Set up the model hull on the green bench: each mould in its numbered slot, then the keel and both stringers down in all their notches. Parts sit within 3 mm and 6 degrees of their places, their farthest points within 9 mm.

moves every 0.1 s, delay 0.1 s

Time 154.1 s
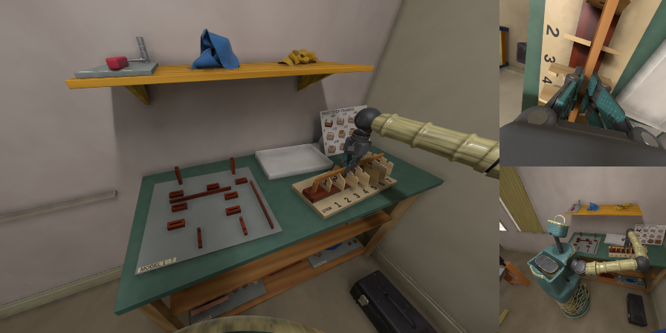C535 R614612407501600500456501590009e666555299 E501536

R500507500
R500509500
R500511500e501507500
R500513500
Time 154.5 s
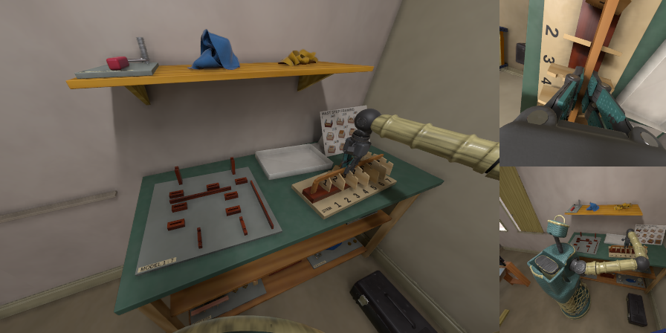C535 R614613407500600500456500590009e667556299 E501536

R500501501
hold
R500501500
hold
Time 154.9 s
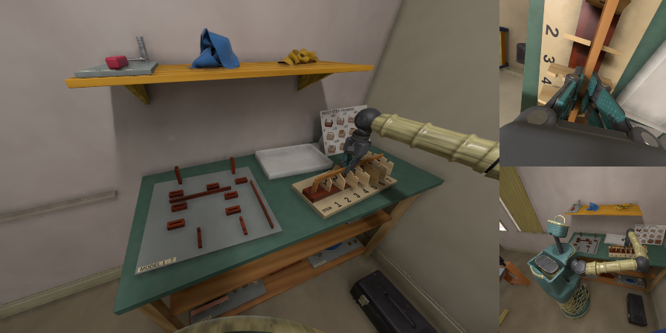C535 R614612407500600499456501590009e666556299 E501536

hold
hold
R499500500500500500500
hold
hold
hold
R499499500
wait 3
R499499500500500500521
hold
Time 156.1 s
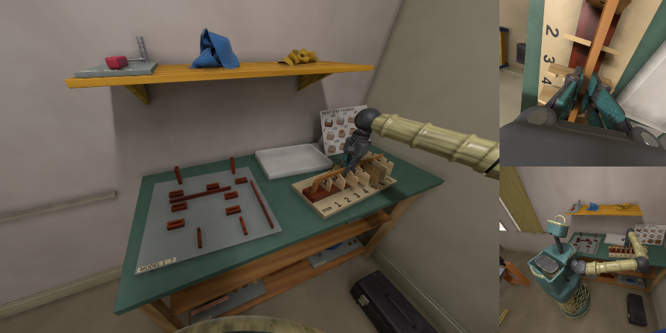C535 R614612407500600499456501590009e666556299 E501536

hold
hold
hold
R500490499
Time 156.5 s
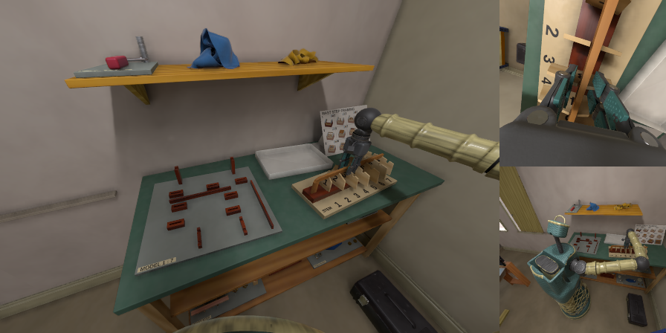C535 R614612407500600499456501590030e666556299 E501536

R499478499
R492470499
R482468497
R467472496500501499500e491489510
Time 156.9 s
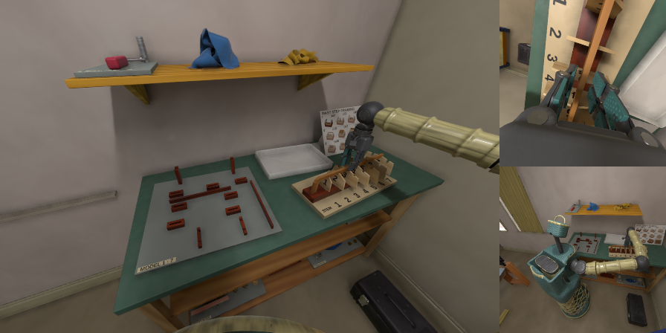C535 R613605407500600500456500590030e666553299 E501536

R455479495e488491515
R449488494500501500500e486492518
R447494494500501500490
R446499493
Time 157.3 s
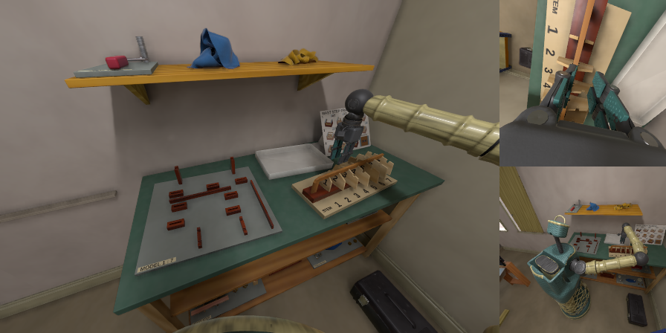C535 R595595405501600500457501590030e661548304 E501536

R445500493500501501500e482493521
R446503493e481495522
R447505494499501501500e479493522
R447505494e477494523
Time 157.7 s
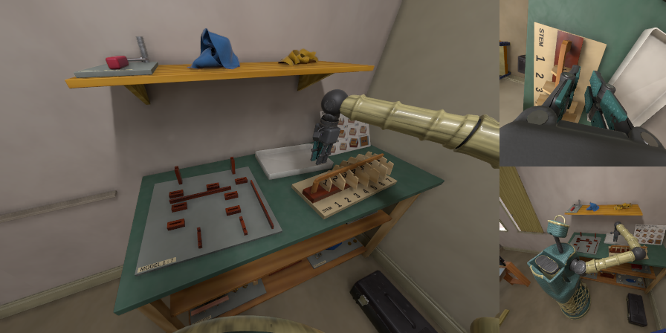C535 R572596402501600500458501591020e653544313 E501536

R446506493500501500500e477496523
R446507493e475496524
R447508494500501500500e473495524
R447509494500501501500e471496524
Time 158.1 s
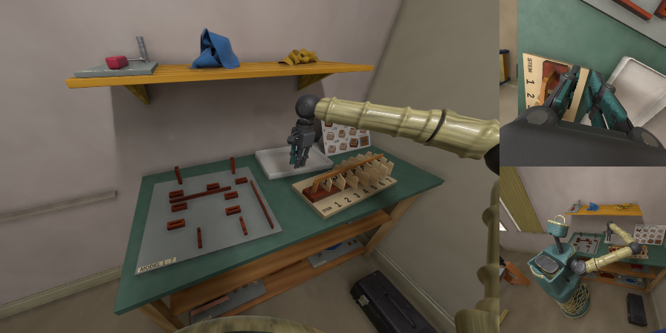C535 R549598399501600499459501591020e642542323 E501536

R447509493500501501500e470497523
R447508493e468497523
R447509493500501500500e466498523
R447509494e464498523
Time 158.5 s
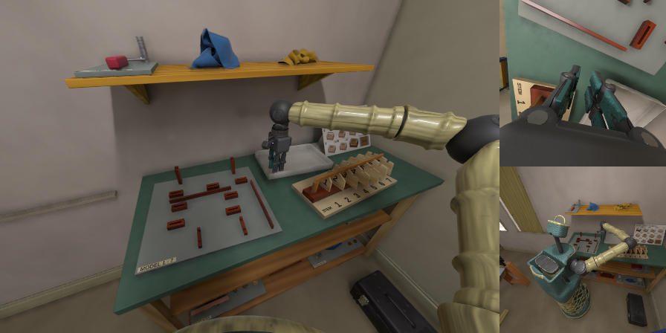C535 R526602396501600499461501592020e629540334 E501536

R447509494500501501500e463499522
R448509494e462499520
R448510493e461500519
R447510493501501500500e459501519
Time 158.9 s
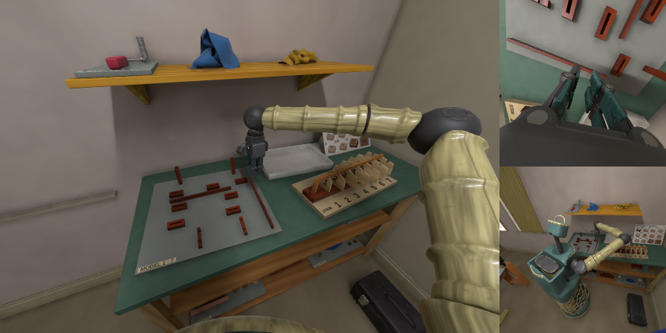C535 R503606393501600499462501592020e612539344 E501536

R447509494e457502518
R448509494500501501500e456503516
R448510493500501501500e456503514
R448510494e454503513
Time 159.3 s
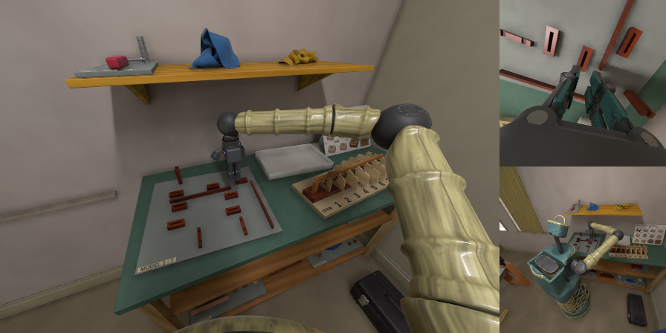C535 R480611390501600499463501593020e593540351 E501536

R447510493500501500500e453504511
R447509493e453505509
R448509494501501501500e454505507
R449510494501501501500e453507506
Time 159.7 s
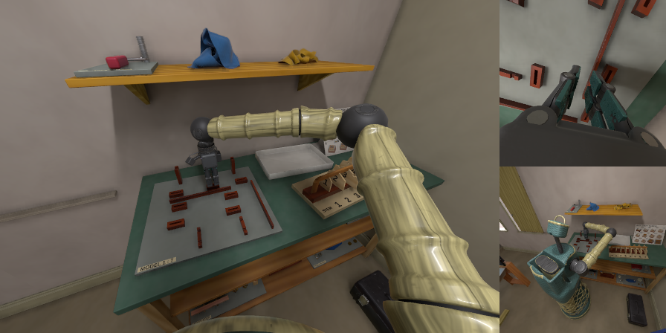C535 R457615387501600499465502593020e572541356 E501536

R449513494e453509504
R455518495501501501500e458511503
R463522496e466513502
R478521497e479513502
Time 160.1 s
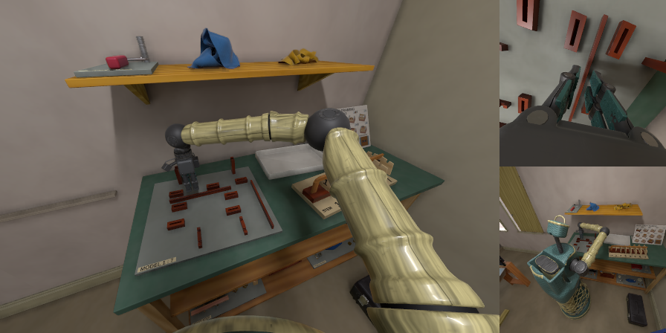C535 R435621384501600500466501594020e552545358 E501536

R491519498
R498511500
R500504500
hold
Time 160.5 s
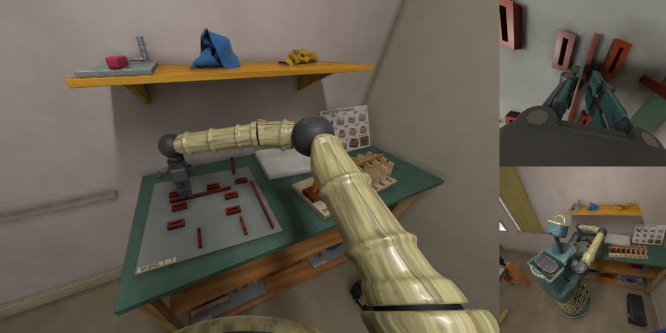C535 R429629383500600500466500594020e545549358 E501536

hold
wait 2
R501500500
R502500500
hold
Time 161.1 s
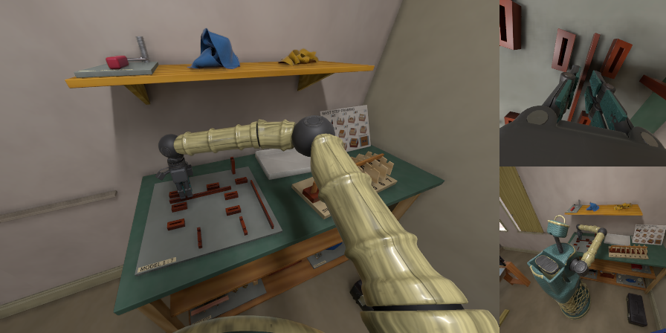C535 R429629383500600500466500594020e545549358 E501536

hold
hold
R500501500
R500503500500501500500
R500504500
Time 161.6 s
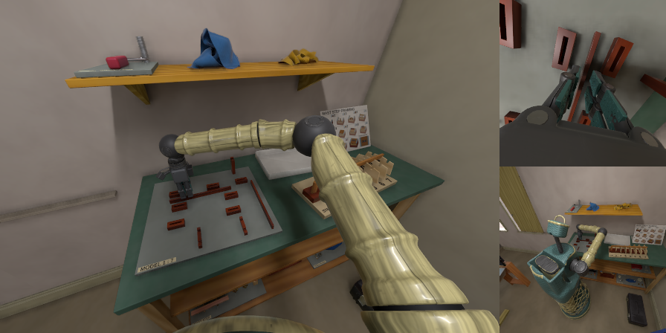C535 R430629383500600500466500594020e546549359 E501536

R499504500
R499505500
R500505500
R500504500
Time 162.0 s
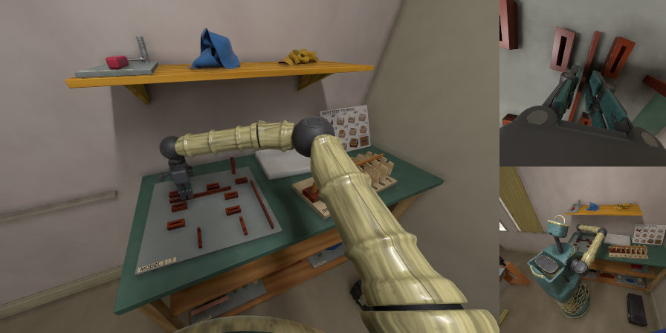C535 R429631383500600500467500594020e545550359 E501536

R500504499
R500504499
R500505500
R500504500
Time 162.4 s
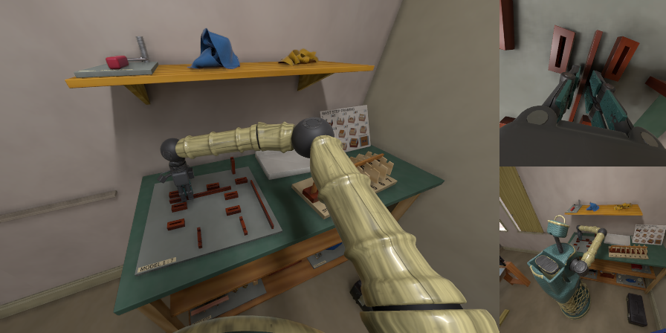C535 R430633383500600500467500594020e545551359 E501536

Re500504501
hold
hold
R500499500500500500480
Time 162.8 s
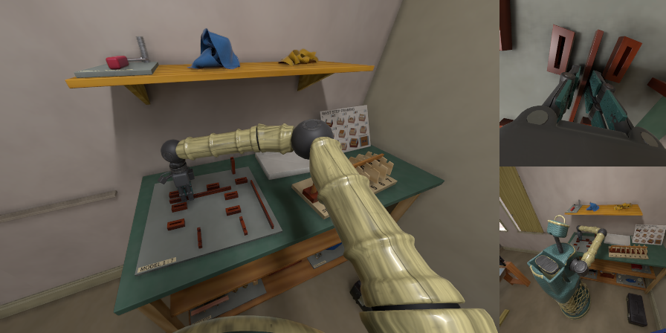C535 R430634383500600500467500594020e545552359 E501536

hold
hold
hold
hold
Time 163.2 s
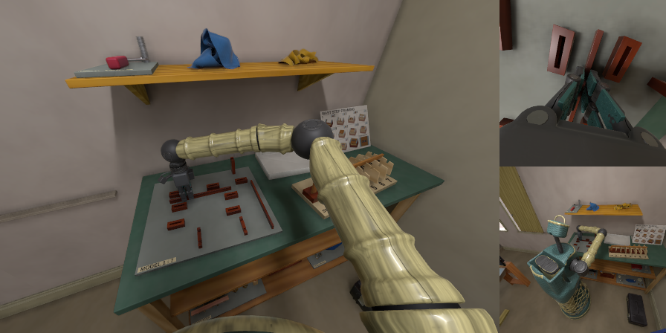C535 R430634383500600500467500594007e545552359 E501536

hold
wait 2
R501488500
R504477501
R516471503e516486498
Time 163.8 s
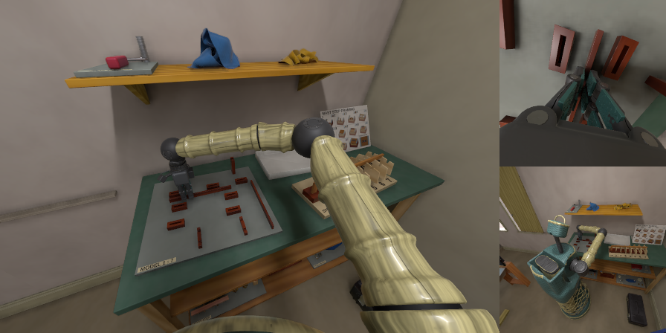C536 R430631383500600500467500594007e546551359 E501536

R529472505500499500500e529486498
R543477508e540488498
R550482509499499499500e546491497
R553488510e547495496
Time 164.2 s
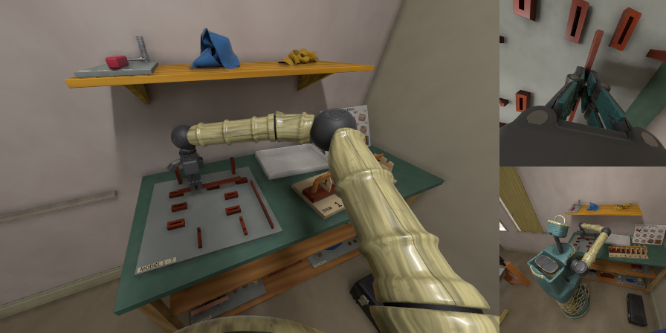C535 R444620386500600500466499594007e557544358 E501536

R553491511e548496494
R554492511500499500500e548496492
R555492510e548496490
R554493510499499499500e544498489
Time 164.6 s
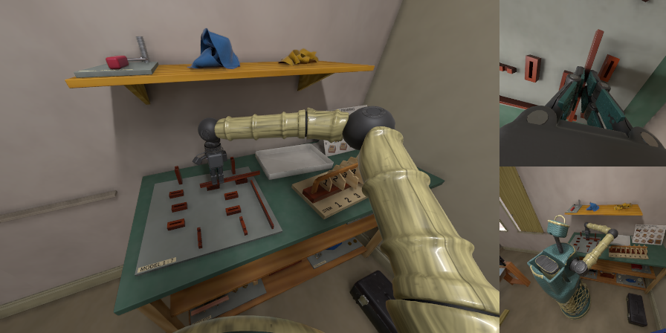C535 R468616391500600500465499594007e579542355 E501536

R553493511499499499500e543498487
R553492511e543499486
R554491510500499499500e543499484
R554492510e541500483
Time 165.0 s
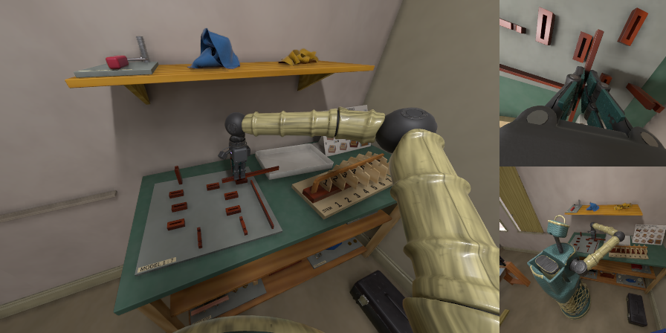C535 R491613396500600500464500593007e599542350 E501536

R553493510500499500500e539501482
R553493511500499500500e538501481
R554492510500499499500e536500480
R554492510500499499500e534502480
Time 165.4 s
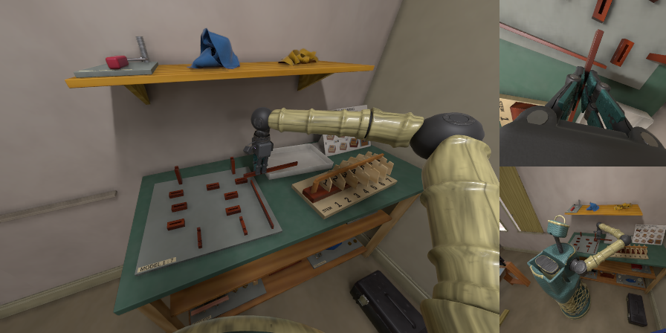C535 R515609401500600500462500593007e617542342 E501536

R553492510500499499500e532503480
R553492511500499499500e530503480
R553492511e529503479
R553492510500499500500e527503479
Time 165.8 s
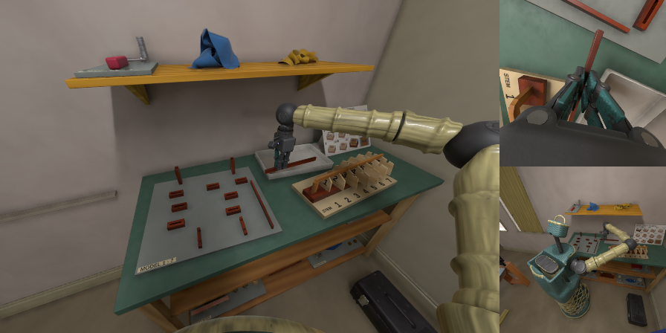C535 R538606405500600500461500592007e632544333 E501536

R554492510e526504479
R554492510500499499500e523503480
R553493510500499499500e520503482
R552492511500499499500e519503482
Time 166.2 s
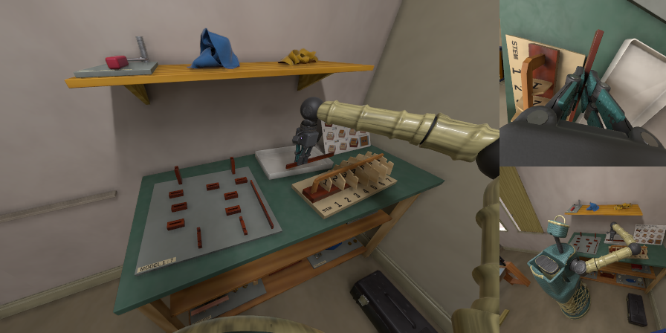C535 R562603410500600500459500591007e643545324 E501536

R553492511e517502483
R553492510500499500500e516503484
R554492510e515505485
R554493510500499499500e513502485
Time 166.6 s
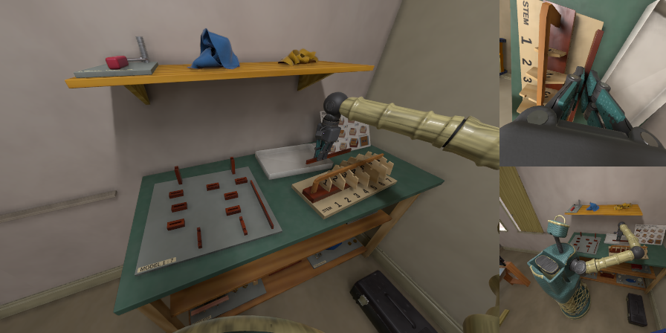C535 R585600415500600499458501591007e651547316 E501536

R553494511e510502488
R553495511500499499500e509504490
R552499510500499499500e508505492
R548507509500499499500e507506493
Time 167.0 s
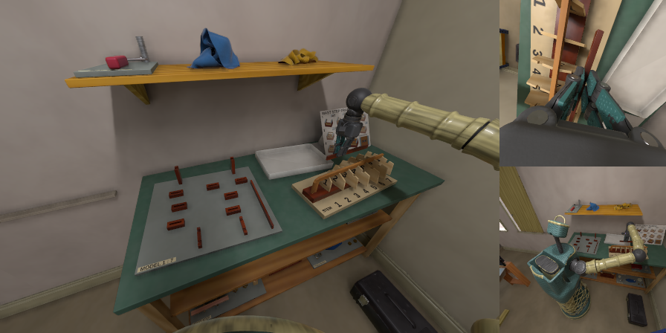C535 R609597420500600499457501590007e656548311 E501536

R539515507e506508495
R523518505e504508497
R510517503e502507500
R502511500
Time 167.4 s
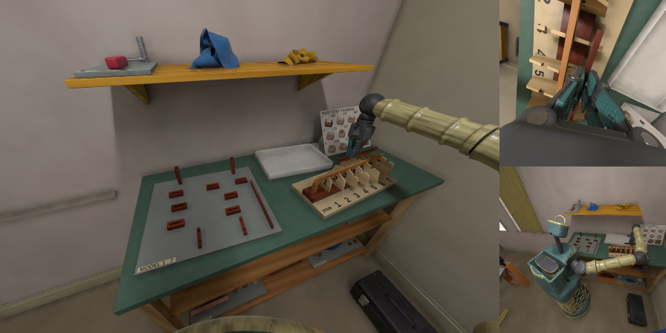C535 R623604423500600498456501590007e659551308 E501536

hold
hold
hold
hold
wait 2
